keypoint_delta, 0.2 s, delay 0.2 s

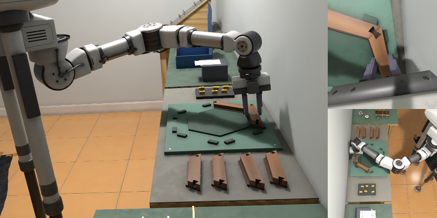R 256 463 1070, 9 100 -2, 99 -9 -5, 30. Camera 1327, -3 38 93, 100 7 0

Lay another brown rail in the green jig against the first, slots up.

R500512500511499499488501500
